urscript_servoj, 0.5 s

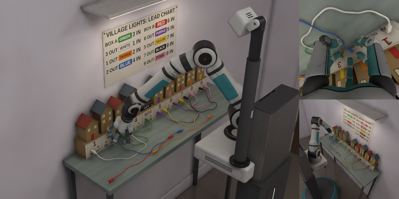R joints -40 27 109 -28 30 62, 539 331 937, 38 1 -93, 93 2 38, 51, tips 0 -34 147, 32 -10 147, 19 28 146, -17 29 147, -32 -10 146. Torso joints 667. Base. Camera -800 1597 2229, 58 -64 -50, -74 -67 1
servoj([-0.7048, 0.4643, 1.8999, -0.4933, 0.5248, 1.0795])
rq_move(172)
set_thumb([0.000, -0.034, 0.147])
set_index([0.032, -0.010, 0.147])
set_middle([0.019, 0.028, 0.146])
set_ring([-0.017, 0.029, 0.147])
set_little([-0.032, -0.010, 0.146])
set_torso([0.667])
set_base([0.000, 0.000, 0.0000])

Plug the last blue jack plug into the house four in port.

servoj([-0.6703, 0.4214, 1.9564, -0.4343, 0.5020, 1.0328])
rq_move(173)
set_thumb([0.000, -0.034, 0.146])
set_index([0.031, -0.010, 0.147])
set_middle([0.019, 0.027, 0.146])
set_ring([-0.020, 0.027, 0.147])
set_little([-0.031, -0.010, 0.146])
set_base([0.000, 0.000, 0.0001])
